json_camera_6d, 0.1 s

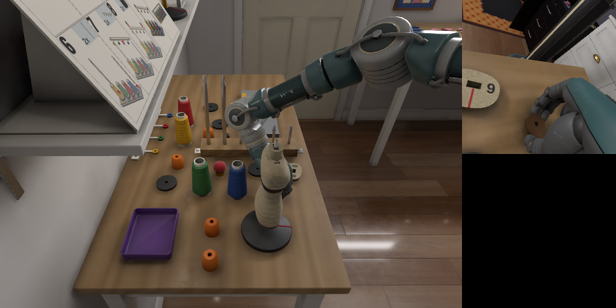R 113 92 788, -2 79 61, 75 41 -51, 26, tips 15 26 124, 24 68 125, 7 67 124, -10 42 58, -21 41 53. Base. Camera 591, -1 -77 -63
{"arm": {"position": [0.113, 0.092, 0.788], "rotation": [0.659, -0.448, 0.604, 0.752, 0.414, -0.514], "gripper": 0.026, "thumb": [0.015, 0.026, 0.124], "index": [0.024, 0.068, 0.125], "middle": [0.007, 0.067, 0.124], "ring": [-0.010, 0.042, 0.058], "little": [-0.021, 0.041, 0.053]}, "base": [0.000, 0.000, 0.000]}

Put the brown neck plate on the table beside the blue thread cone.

{"arm": {"position": [0.113, 0.094, 0.788], "rotation": [0.659, -0.448, 0.604, 0.752, 0.414, -0.513], "gripper": 0.012, "thumb": [0.015, 0.032, 0.123], "index": [0.023, 0.066, 0.125], "middle": [0.007, 0.064, 0.123], "ring": [-0.010, 0.042, 0.058], "little": [-0.021, 0.041, 0.054]}, "base": [0.000, 0.000, 0.000]}
